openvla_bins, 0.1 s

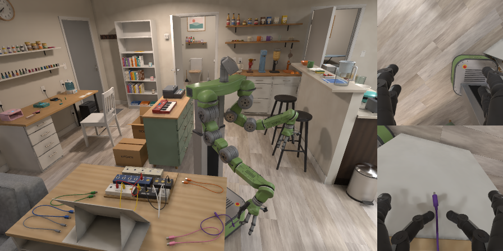R 319 559 1224, -42 83 36, 6 43 -90, 126, tips 18 -83 142, 18 82 143, -18 18 146, -18 -18 146. L 774 150 1656, 3 90 43, -80 28 -54, 126, tips 18 74 147, 18 -74 147, -18 -74 147, -18 74 147. Base. Camera 1775, -4 -90 -43

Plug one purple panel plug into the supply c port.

127 134 133 128 129 127 255 128 128 128 128 128 128 128 128 128 128 128 128 128 128 128 128 128 128 255 128 128 128 128 128 128 128 128 128 128 128 128 128 128 128
